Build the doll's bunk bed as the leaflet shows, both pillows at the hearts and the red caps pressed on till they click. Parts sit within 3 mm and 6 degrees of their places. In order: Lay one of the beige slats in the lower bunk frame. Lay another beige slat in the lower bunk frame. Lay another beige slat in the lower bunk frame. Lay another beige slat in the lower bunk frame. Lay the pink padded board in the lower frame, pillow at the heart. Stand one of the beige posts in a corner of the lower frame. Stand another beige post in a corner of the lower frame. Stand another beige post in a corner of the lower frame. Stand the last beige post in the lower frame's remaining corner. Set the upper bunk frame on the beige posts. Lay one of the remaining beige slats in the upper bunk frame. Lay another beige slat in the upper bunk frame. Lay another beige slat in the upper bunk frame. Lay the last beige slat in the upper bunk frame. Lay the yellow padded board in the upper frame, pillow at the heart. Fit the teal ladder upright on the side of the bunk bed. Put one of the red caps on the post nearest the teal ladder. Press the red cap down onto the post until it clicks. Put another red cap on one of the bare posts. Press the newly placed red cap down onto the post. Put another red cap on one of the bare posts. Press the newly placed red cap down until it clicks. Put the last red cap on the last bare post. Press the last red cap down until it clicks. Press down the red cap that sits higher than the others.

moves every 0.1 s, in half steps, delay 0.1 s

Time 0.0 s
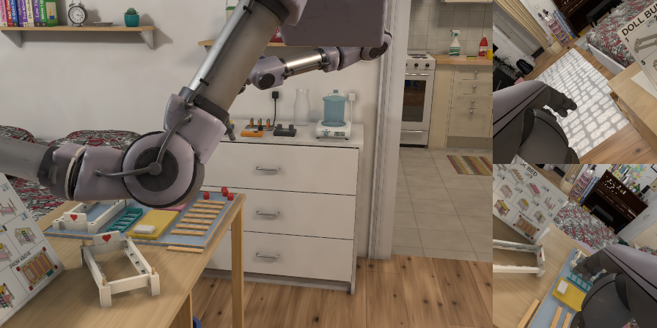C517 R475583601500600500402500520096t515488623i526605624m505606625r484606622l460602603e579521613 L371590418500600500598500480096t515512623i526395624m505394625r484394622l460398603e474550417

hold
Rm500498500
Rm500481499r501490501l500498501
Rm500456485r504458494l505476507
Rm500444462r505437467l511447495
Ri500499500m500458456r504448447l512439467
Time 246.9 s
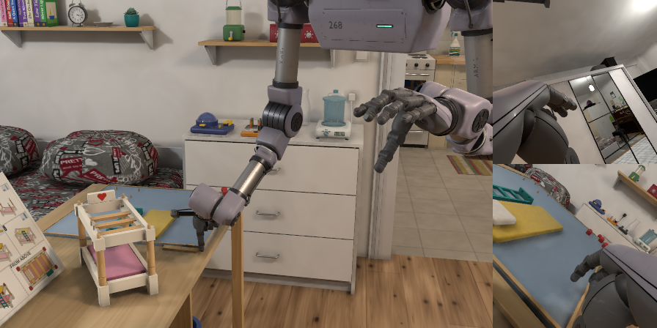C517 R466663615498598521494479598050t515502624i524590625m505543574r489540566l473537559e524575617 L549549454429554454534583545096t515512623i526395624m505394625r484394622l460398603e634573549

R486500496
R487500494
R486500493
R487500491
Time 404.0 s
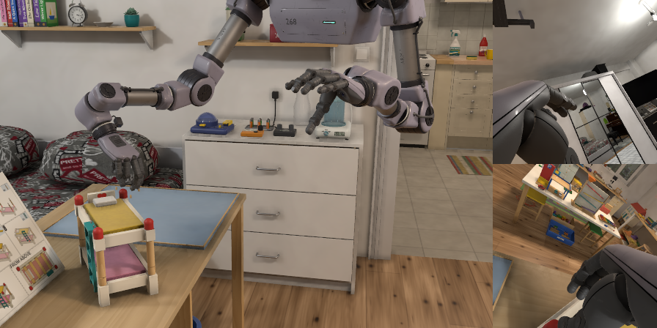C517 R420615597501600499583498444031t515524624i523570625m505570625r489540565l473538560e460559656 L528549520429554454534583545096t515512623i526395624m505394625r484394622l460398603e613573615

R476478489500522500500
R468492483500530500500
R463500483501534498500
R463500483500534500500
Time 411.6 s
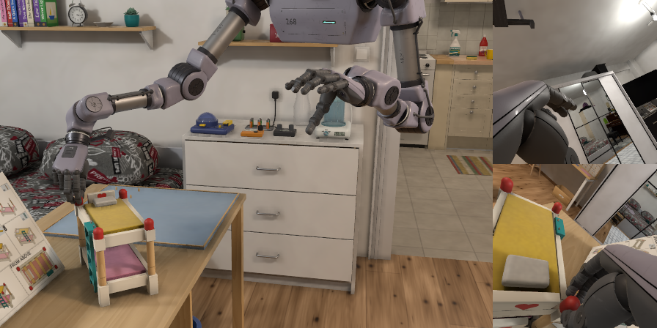C517 R389621587500600500492500400016t515532624i522564625m505563626r489540564l473538558e455554652 L528549520429554454534583545096t515512623i526395624m505394625r484394622l460398603e613573615

Rr500500497l500500498
Rl500500498
Rr500500497l500500498
R498496499
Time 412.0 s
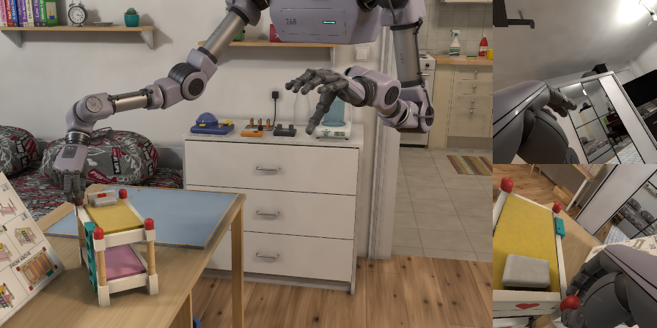C517 R389621587500600500492500400015t515533624i522563625m505563625r489540560l473538555e455554652 L528549520429554454534583545096t515512623i526395624m505394625r484394622l460398603e613573615

R498490499r500501497l500501498
R498482499
R500476500
R500468500r500501499l500501498
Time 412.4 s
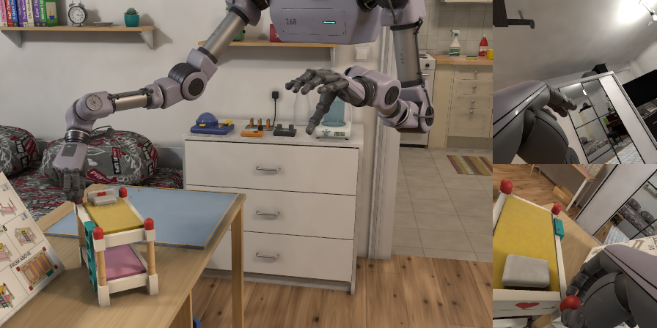C517 R389619587500600500492500400015t515533624i522563625m505563625r488541557l473538553e455554653 L528549520429554454534583545096t515512623i526395624m505394625r484394622l460398603e613573615

R497462501
R497466501
Rt501516495r500501499l500501499
hold
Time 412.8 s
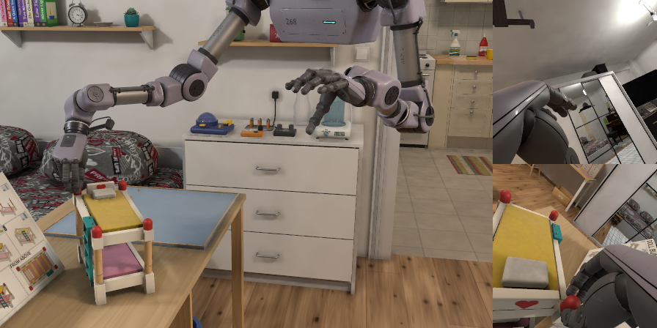C517 R389612587499600500492500400015t515533624i522564625m505563625r488542557l472539551e455555655 L528549520429554454534583545096t515512623i526395624m505394625r484394622l460398603e613573615

hold
hold
R499500502498498499500
R498502503
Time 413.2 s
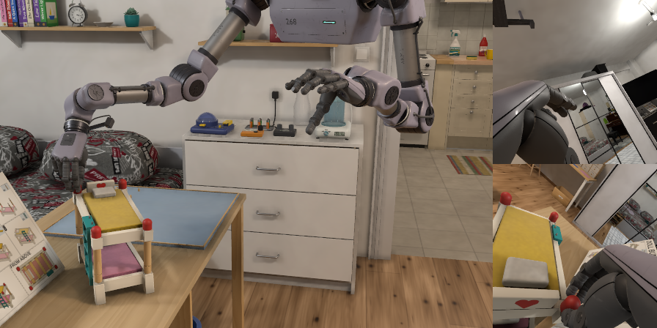C517 R389612587500600500493500400015t515533624i522564625m505563625r488543556l472540551e455555655 L528549520429554454534583545096t515512623i526395624m505394625r484394622l460398603e613573615

R499504504
R499506504
R499506504
R499506504
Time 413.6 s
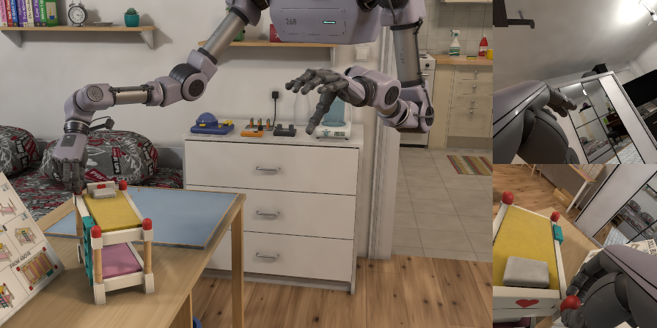C517 R389614588500600500493500400015t515533624i522563625m505563625r488543556l472540551e455555655 L528549520429554454534583545096t515512623i526395624m505394625r484394622l460398603e613573615

hold
hold
hold
R500500500502500501500
R500502500503500502500
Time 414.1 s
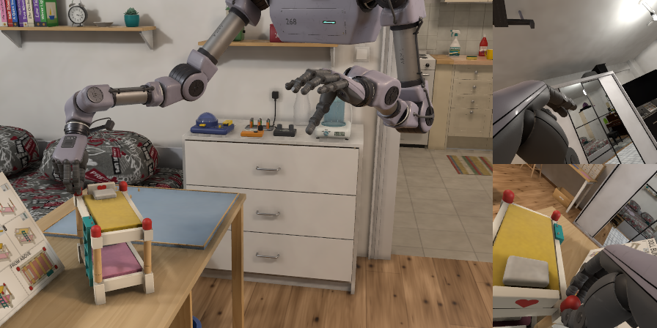C517 R389614588500600500493500400015t515533624i522563625m505563625r488543556l472540551e455555656 L528549520429554454534583545096t515512623i526395624m505394625r484394622l460398603e613573615

R500504500505500503500
R500504500506500502500
R500502500506500502500
R500502500
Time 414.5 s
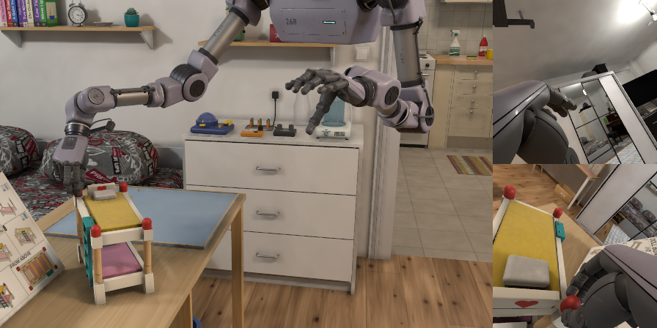C517 R389615588498600503493503400015t515533624i522563625m505563625r488543556l472540551e456555654 L528549520429554454534583545096t515512623i526395624m505394625r484394622l460398603e613573615

R500500500502500501500
hold
hold
hold
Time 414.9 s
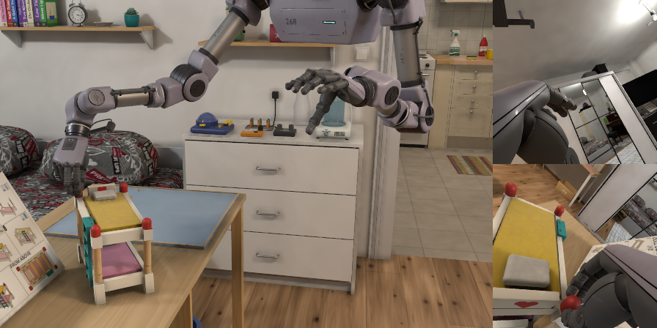C517 R389616588498600505493504400015t515533624i522563625m505563625r488543556l472540551e456555654 L528549520429554454534583545096t515512623i526395624m505394625r484394622l460398603e613573615

R498500499
R496502499
hold
R496502502498500499500
R498504503
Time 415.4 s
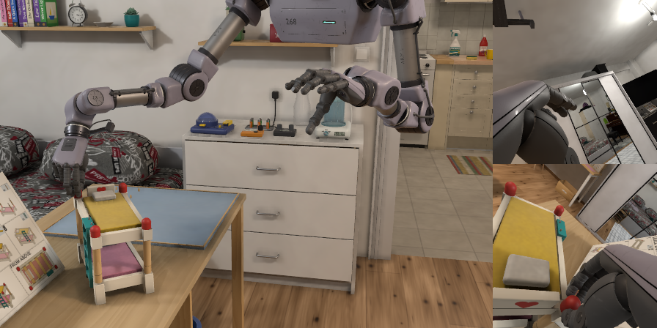C517 R388616588498600504493504400015t515533624i522563625m505563625r488543556l472540551e455555653 L528549520429554454534583545096t515512623i526395624m505394625r484394622l460398603e613573615

R498504503498500499500
R499504502496500499500
R498504503
hold
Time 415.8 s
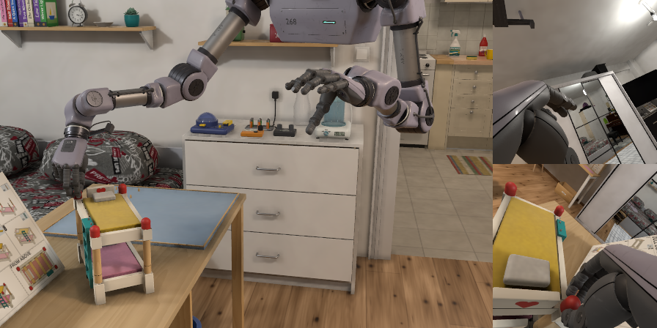C517 R388617589499600502493502400015t515533624i522563625m505563625r488543556l472540551e455555654 L528549520429554454534583545096t515512623i526395624m505394625r484394622l460398603e613573615

hold
hold
R499502502498500499500
R499506502
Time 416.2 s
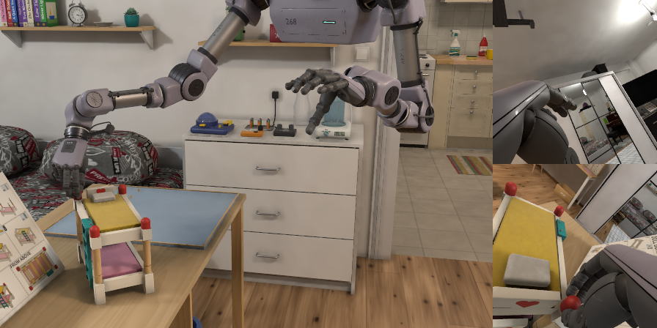C517 R388618589499600502493502400015t515533624i522563625m505563625r488543556l472540551e455555654 L528549520429554454534583545096t515512623i526395624m505394625r484394622l460398603e613573615

R498508503t503516495
R499506502498500499500
R497506501
R496506502
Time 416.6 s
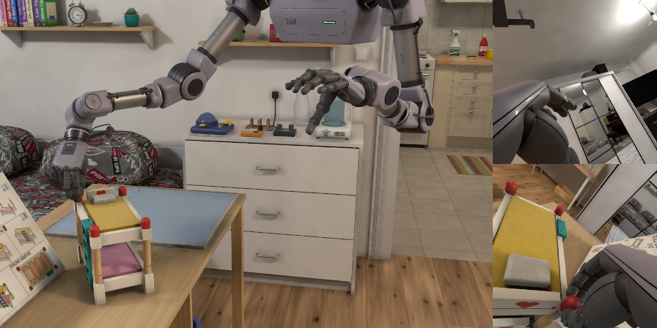C517 R388620590499600501493501400015t516533624i522563625m505563625r488543556l472540551e454554654 L528549520429554454534583545096t515512623i526395624m505394625r484394622l460398603e613573615

R497506501498500499500
R499506502
hold
R499500502
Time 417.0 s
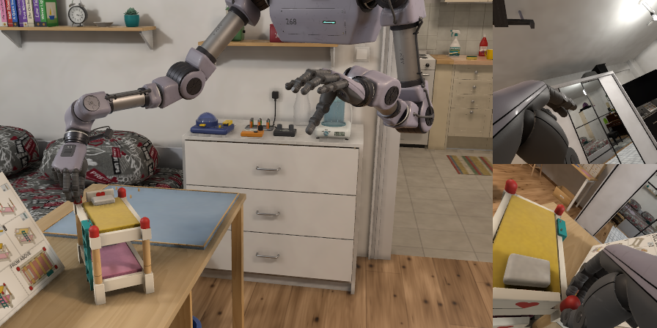C517 R387621590500600500493500400015t516533624i522563625m505563625r488543556l472540551e454554654 L528549520429554454534583545096t515512623i526395624m505394625r484394622l460398603e613573615

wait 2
R500502500t501512496i499493498m500493497
Rt500504499i500498499m500498499
Rt500499500i500501500m500501500
hold
Ri500501500m500501500
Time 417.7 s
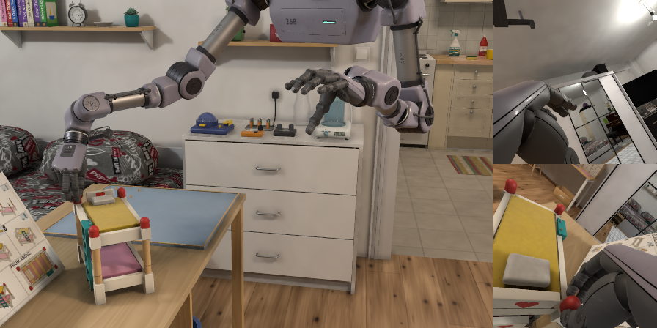C517 R387621590500600500493500400019t515531624i522565625m505564625r488543556l472540551e453553654 L528549520429554454534583545096t515512623i526395624m505394625r484394622l460398603e613573615

Rt500499500i500501500m500501500
Rt500497500i500503500m500503500
Rt500491500i501507500m500507500r500499503l500499502
Rt500493500m500506500r500498506l501498505
Ri500503500m500503500r500498508l501498506
Rl500499505
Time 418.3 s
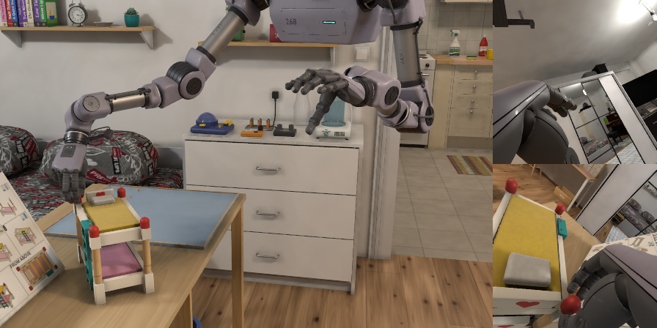C517 R387621590500600500493500400031t515524625i523571625m505570625r488541558l473539553e453553654 L528549520429554454534583545096t515512623i526395624m505394625r484394622l460398603e613573615

Rr500499504l500500504
hold
Rr500500502
hold
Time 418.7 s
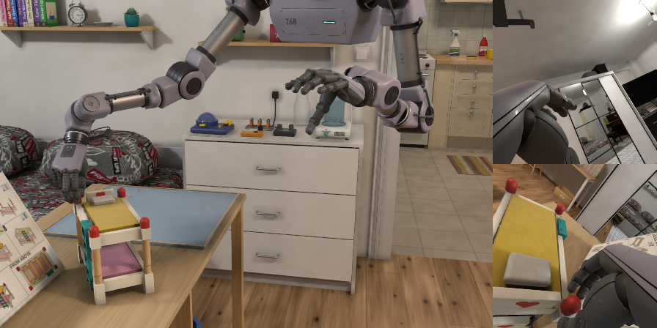C517 R387621590500600500493500400033t515523624i523571625m505570625r489540566l473538559e453553654 L528549520429554454534583545096t515512623i526395624m505394625r484394622l460398603e613573615

R500496500
R500482500
R500468500
R500460500
R500462500
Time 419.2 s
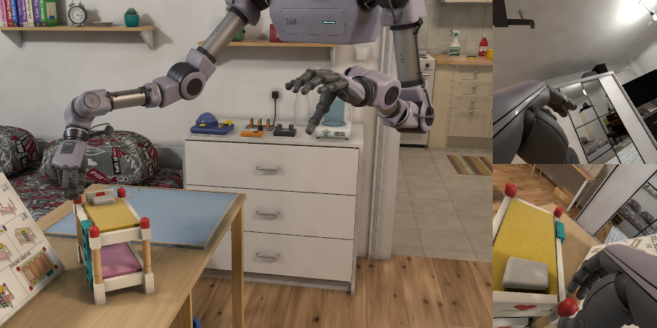C517 R387618590500600500493500400033t515523624i523571625m505570625r489540566l473538559e454554655 L528549520429554454534583545096t515512623i526395624m505394625r484394622l460398603e613573615

R500476500
hold
R501498498
hold
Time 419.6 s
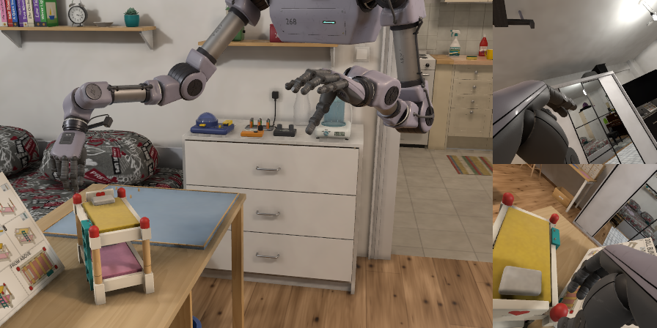C517 R387613590500600500493500400033t515523624i523571625m505570625r489540566l473538559e454555657 L528549520429554454534583545096t515512623i526395624m505394625r484394622l460398603e613573615

hold
R501500498 B501500499
R503500495500498500500 B501500497
R506500492 B502500496
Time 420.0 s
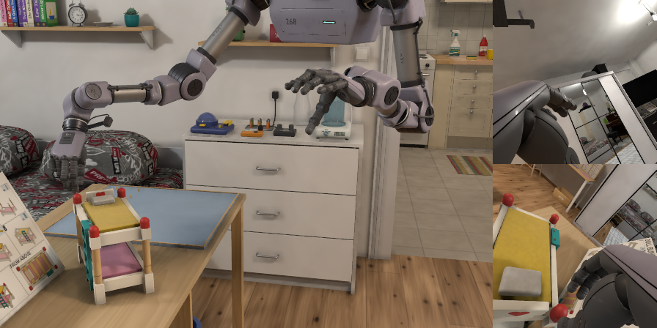C517 R387612590500600500493500400033t515523624i523571625m505570625r489540566l473538559e454555657 L527549520429554454534583545096t515512623i526395624m505394625r484394622l460398603e612573615

R509500489500496500500 B503501494
R512500486 B504501492
R512500482500496500500 B504501490
R515500481500496500500 B505500488
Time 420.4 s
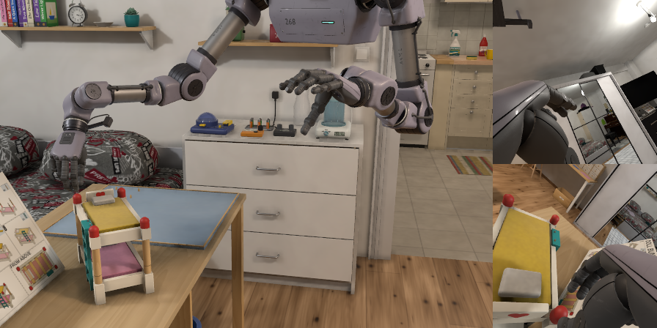C517 R387612589500600500493500400033t515523624i523571625m505570625r489540566l473538559e454555656 L524549519428554456535583544096t515512623i526395624m505394625r484394622l460398603e611573612

R517500478500494500500 B506500486
R519500474500494500500 B506501484
R520500470500492500500 B507501483
R523500469500492500500 B507501482
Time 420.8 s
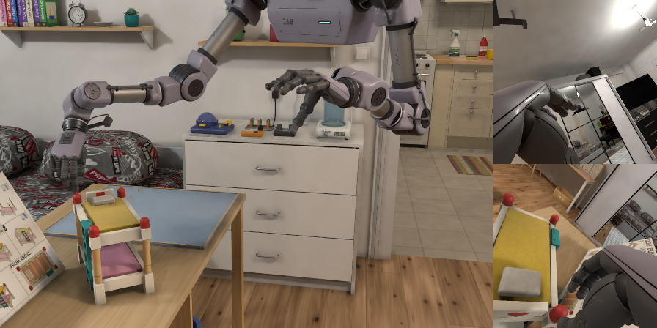C517 R387612590500600500493500400033t515523624i523571625m505570625r489540566l473538559e455555655 L518549519427554459537583543096t515512623i526395624m505394625r484394622l460398603e609573609

R524500468500492500500 B508501481
R525498466500492500500 B508501479
R529500464500492500500 B509501478
R528500461500492500500 B510501477
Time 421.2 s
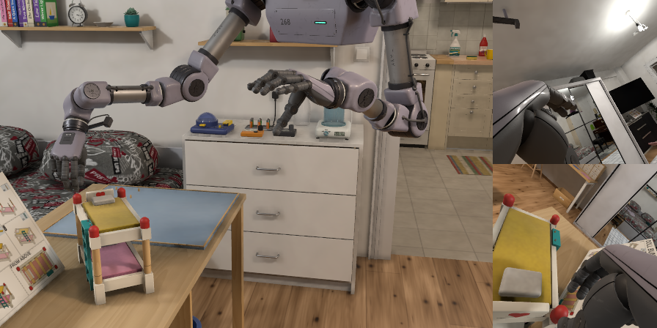C517 R388612589500600500494500400033t515523624i523571625m505570625r489540566l473538559e456555653 L509549518425554463539583541096t515512623i526395624m505394625r484394622l460398603e605573604

R531502461500490500500 B510502476
R532500459500490500500 B510502476
R532500459500490500500 B510502475
R532500459500490500500 B511501475
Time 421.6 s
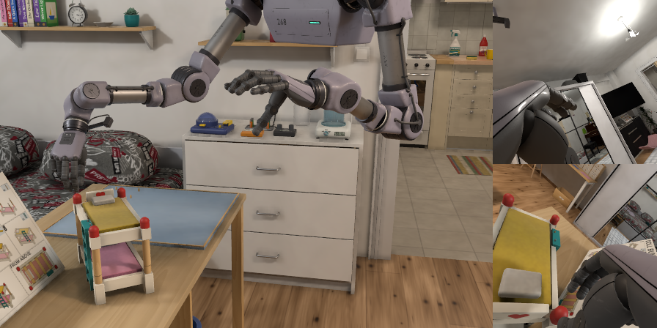C517 R388612589500600500493500400033t515523624i523571625m505570625r489540566l473538559e457556651 L498549518422554468542583538096t515512623i526395624m505394625r484394622l460398603e599573597

R530498458500488500500 B511501474
R532498459500490500500 B511501475
R532500459500490500500 B510501474
R532502459500490500500 B510501475
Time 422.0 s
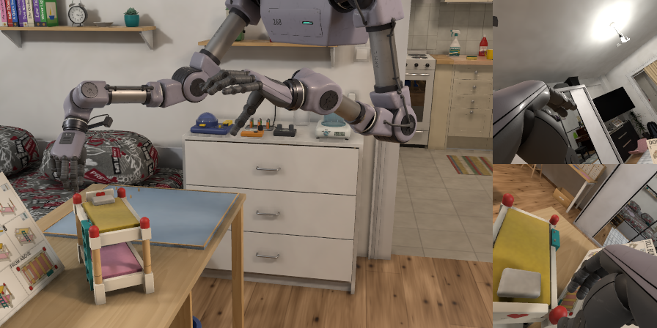C517 R388612589499600500494500400033t515523624i523571625m505570625r489540566l473538559e458556648 L485549519420554475545583534096t515512623i526395624m505394625r484394622l460398603e591573589

R532500459500490500500 B510502475
R532500459501490498500 B511502475
R531500461501490498500 B510501476
R530500462500490500500 B510501476
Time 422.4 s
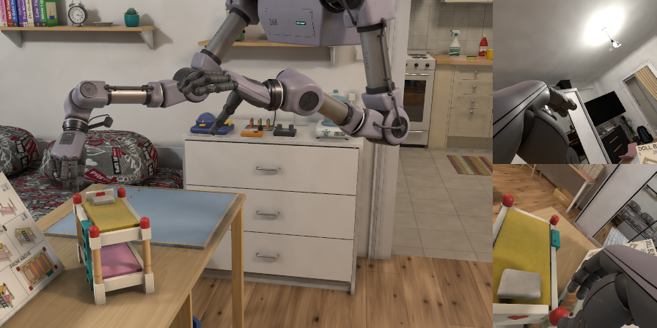C517 R388612589500600500494500400033t515523624i523571625m505570625r489540566l473538559e459555646 L473549521418554480547583531096t515512623i526395624m505394625r484394622l460398603e585573583

R528500466500492500500 B509501478
R528502466500492500500 B509501479
R525500466500492500500 B508501480
R523500469500492500500 B508501481
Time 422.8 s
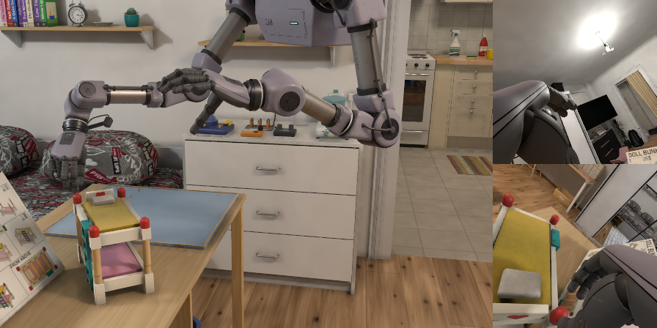C517 R387612589499600500493500400033t515523624i523571625m505570625r489540566l473538559e460555644 L463549523417554486549583528096t515512623i526395624m505394625r484394622l460398603e579573578

R524500471500492500500 B507501482
R519500474500494500500 B507501484
R518500476500494500500 B506501485
R516500479500494500500 B505501487
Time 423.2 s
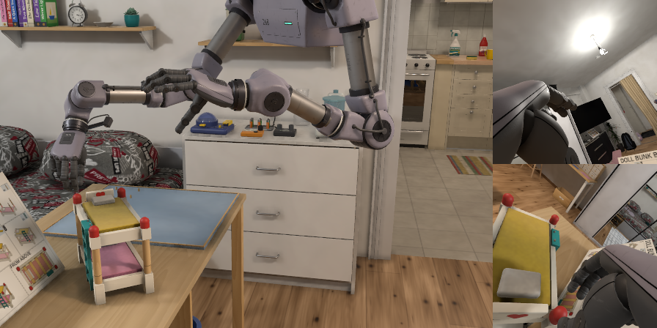C517 R387612589499600500493500400033t515523624i523571625m505570625r489540566l473538559e460555643 L457549525417554489550583526096t515512623i526395624m505394625r484394622l460398603e575573575

R514500483 B504501489
R512502486499496497500 B504501491
R509500487 B503500493
R507498490500498500500 B503500494
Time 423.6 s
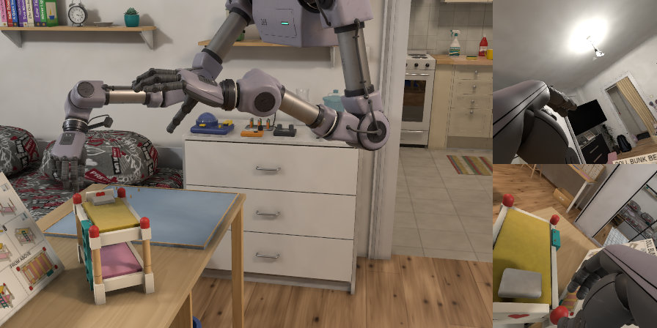C517 R387612589500600499494500400033t515523624i523571625m505570625r489540566l473538559e460554642 L452549527416554492551583524096t515512623i526395624m505394625r484394622l460398603e571573572

hold
R504502498 B501500498
hold
hold
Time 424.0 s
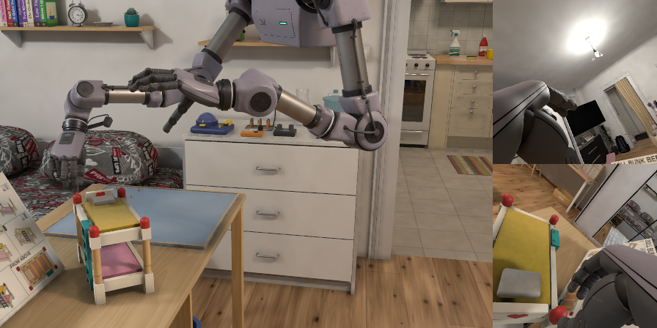C517 R387612589500600500493500400033t515523624i523571625m505570625r489540566l473538559e460555642 L451549527416554493551583524096t515512623i526395624m505394625r484394622l460398603e570573572

hold
hold
Lt511493502i501495498m500498500
Lt543468499i502485493m500490498r499495498l500499499
Lt559437483i503470481m500476494r499485495l499494496
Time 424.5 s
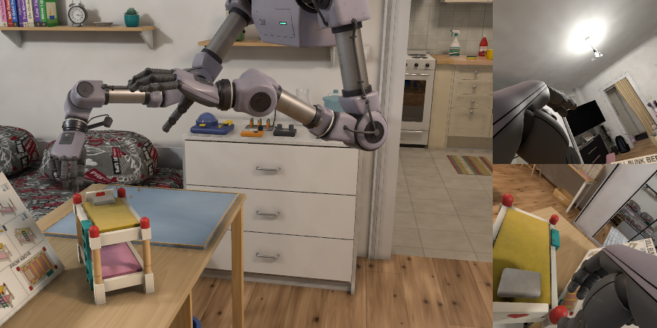C517 R387612589500600500493500400033t515523624i523571625m505570625r489540566l473538559e460555642 L451549527416554493551583524096t521509624i526392623m505393625r484394622l460398603e570573572

Lt546414463i503471479m500462483r497472485l497486489
Lt502413452i503476478m500465480r497470480l496483486
Lt484443466i501489488m500483488r498479484l497485487
Lt481474485i500496496m500492492r499493494
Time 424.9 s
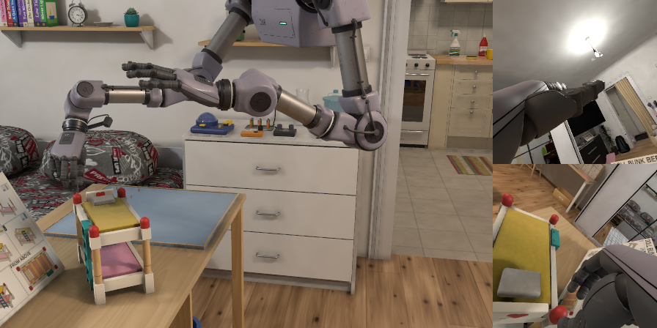C517 R387612589500600500493500400033t515523624i523571625m505570625r489540566l473538559e460555642 L451549527416554493551583524035t569405578i530360601m505351606r480360602l457384593e570573572

Lt490495499i499504504m500501501l499496495
Lt495509508i496531522m500533518r502519514l500501500
Lt490524513i493565528m500584511r506564516l507531515
Lt480537511i492578519m500598477r508594486l514568502
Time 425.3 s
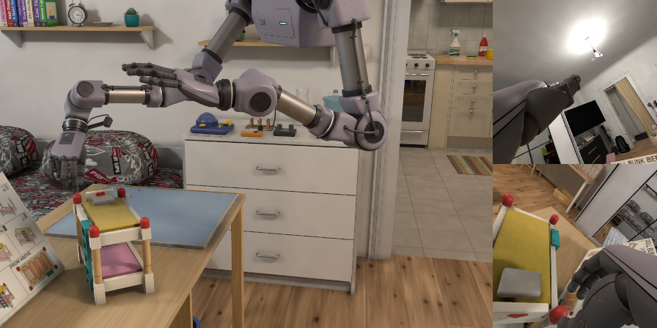C517 R387612589500600500493500400033t515523624i523571625m505570625r489540566l473538559e460555642 L451549527416554493551583524005t557408583i527388622m505387624r483382616l458388596e570573572

Lt467545499i494563503m500570454r506578452l515575473
Lt473534494i497534496m500527462r502538449l509549456
Lt482521493
Lt493507496i500504499m500502493r500500492l500502487
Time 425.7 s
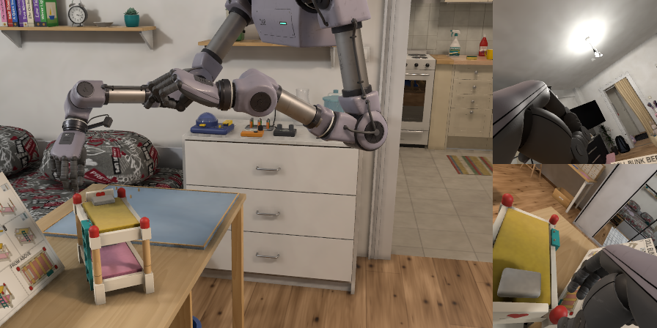C517 R387612589500600500493500400033t515523624i523571625m505570625r489540566l473538559e460555642 L451549527416554493551583524000t528451585i521449626m505456580r489460570l473462567e570573572

L498502499t496502498i500502499m500500495l500500496
L482516498497502493500t499501499i500502499
L462534496494506487500
L438550495492510480500t499501499i500502500
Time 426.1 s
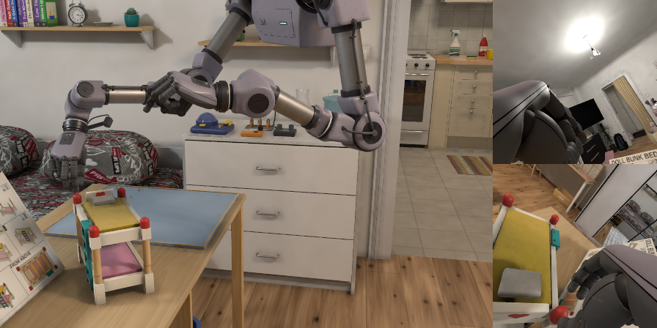C517 R387612589500600500493500400033t515523624i523571625m505570625r489540566l473538559e460555642 L447553527419558493555581522000t522455581i520452624m505456575r489460566l473463560e566573571

L425564493488512475500t499501499i500501500
L414570496487516472500
L412568502486518471500
L410562509486522471500
